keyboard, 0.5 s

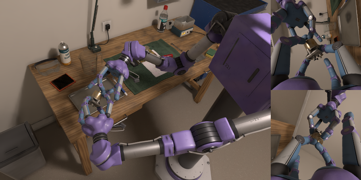R -92 712 605, -51 40 -76, -61 -79 -1, 0, tips 0 -8 171, 124 0 174, 4 5 160, -115 0 177. L -123 734 553, -27 2 96, 58 80 15, 38, tips 0 26 176, 60 0 179, 1 -31 178, -60 0 179. Camera 993, 8 75 66, 99 -10 0

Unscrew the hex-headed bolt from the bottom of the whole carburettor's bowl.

R> thumb 0 4 1 L> x15
